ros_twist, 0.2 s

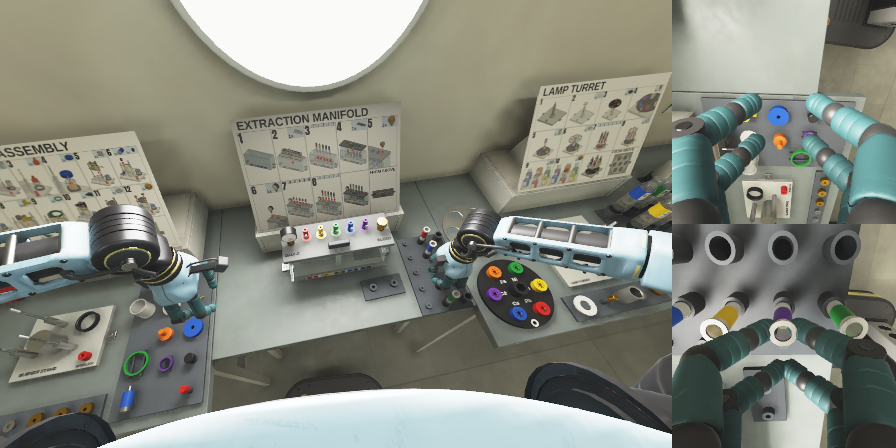R 369 -308 83, 0 0 -100, -100 -9 0, 7, tips 19 -12 129, 19 11 130, -19 5 129, -19 -4 128. L 317 243 220, 0 0 -100, -99 -12 0, 32, tips 19 24 131, 19 -24 131, -19 -24 131, -19 23 131. Base. Head -5 55. Camera 125 -7 717, 57 -5 -82, -9 -100 0

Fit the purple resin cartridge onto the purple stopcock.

right_twist: {linear: {x: 0.015, y: 0.028, z: 0.129}, angular: {x: 0.00, y: 0.00, z: 0.00}}
right_gripper: {position: 0.001}
right_thumb: {thumb_x: 0.000, thumb_y: 0.000, thumb_z: 0.000}
right_index: {index_x: 0.000, index_y: 0.000, index_z: 0.000}
right_middle: {middle_x: 0.000, middle_y: 0.000, middle_z: 0.000}
right_ring: {ring_x: 0.000, ring_y: 0.000, ring_z: 0.000}
left_twist: {linear: {x: 0.000, y: 0.000, z: 0.000}, angular: {x: 0.00, y: 0.00, z: 0.00}}
left_gripper: {position: 0.032}
left_thumb: {thumb_x: 0.000, thumb_y: 0.000, thumb_z: 0.000}
left_index: {index_x: 0.000, index_y: 0.000, index_z: 0.000}
left_middle: {middle_x: 0.000, middle_y: 0.000, middle_z: 0.000}
left_ring: {ring_x: 0.000, ring_y: 0.000, ring_z: 0.000}
cmd_vel: {linear: {x: 0.000, y: 0.000}, angular: {z: 0.00}}
head: {pan: 0.00, tilt: 0.00}
